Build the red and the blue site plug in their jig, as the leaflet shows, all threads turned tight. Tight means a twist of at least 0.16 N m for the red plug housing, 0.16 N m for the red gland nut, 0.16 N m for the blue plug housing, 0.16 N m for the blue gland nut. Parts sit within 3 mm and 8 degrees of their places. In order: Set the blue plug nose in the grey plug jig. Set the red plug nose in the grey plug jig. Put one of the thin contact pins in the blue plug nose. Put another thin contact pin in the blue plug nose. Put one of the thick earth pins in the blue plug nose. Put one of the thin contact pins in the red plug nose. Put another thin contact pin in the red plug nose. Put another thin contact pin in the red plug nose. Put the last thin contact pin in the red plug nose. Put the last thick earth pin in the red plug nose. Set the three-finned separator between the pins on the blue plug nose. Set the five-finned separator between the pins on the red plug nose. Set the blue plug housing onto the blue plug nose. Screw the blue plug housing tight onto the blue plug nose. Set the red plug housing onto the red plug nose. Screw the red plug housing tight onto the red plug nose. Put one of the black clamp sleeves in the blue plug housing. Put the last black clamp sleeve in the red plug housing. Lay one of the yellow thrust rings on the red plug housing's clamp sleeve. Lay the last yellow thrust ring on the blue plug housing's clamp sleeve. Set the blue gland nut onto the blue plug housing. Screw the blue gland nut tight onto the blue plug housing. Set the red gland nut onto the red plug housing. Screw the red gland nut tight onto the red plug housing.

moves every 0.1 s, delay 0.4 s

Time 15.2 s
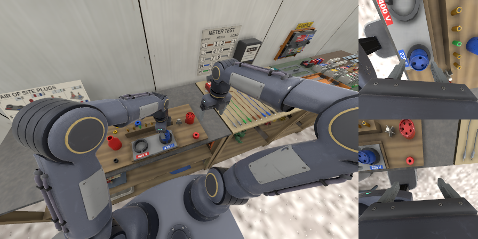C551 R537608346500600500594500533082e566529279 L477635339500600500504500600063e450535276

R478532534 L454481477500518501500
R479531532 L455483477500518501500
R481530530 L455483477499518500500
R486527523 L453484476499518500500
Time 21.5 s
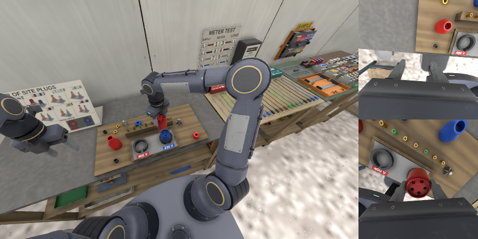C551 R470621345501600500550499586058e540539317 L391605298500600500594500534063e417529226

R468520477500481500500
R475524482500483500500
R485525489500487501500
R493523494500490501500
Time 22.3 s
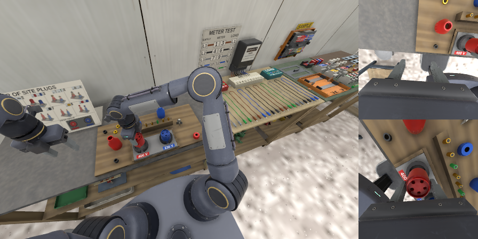C551 R445636327500600500501500600058e518549324 L392605298500600500594500534063e418529226

hold
hold
R502499500
hold
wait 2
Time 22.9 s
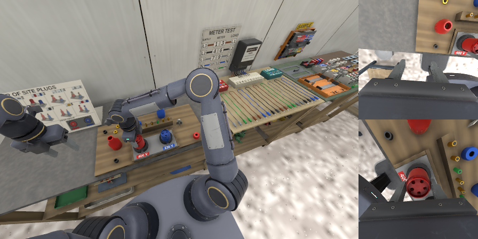C551 R445637327500600500499500600058e518550325 L392605298500600500594500534063e418529226

R501503500
R502506500
R502507500
R501505499
R501504499
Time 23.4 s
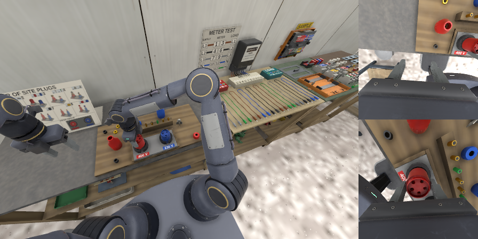C551 R445637328500600500499500600058e518550325 L392605298500600500594500534063e418529226

R501503499
hold
hold
hold
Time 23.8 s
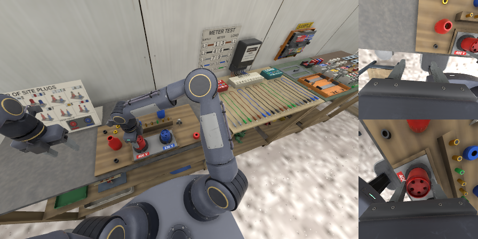C551 R445640327500600500499500600058e517550326 L392605298500600500594500534063e418529226

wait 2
R501503499
R501507499
R501508499
R500507499
R501506499
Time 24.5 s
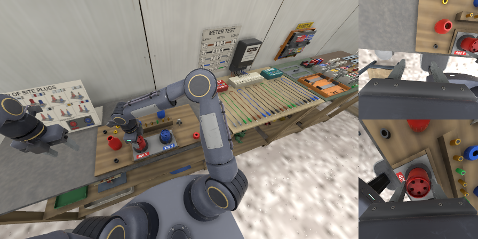C551 R445641328500600500499500600058e517551326 L392605298500600500594500534063e417529226

R501505499
R501503499
hold
hold
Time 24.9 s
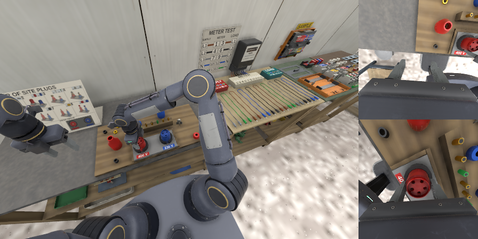C551 R445644328500600500499500600058e516552326 L392605298500600500594500534063e417529226

R501500499500500500510
R501500499500500500509
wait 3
R501500500
hold
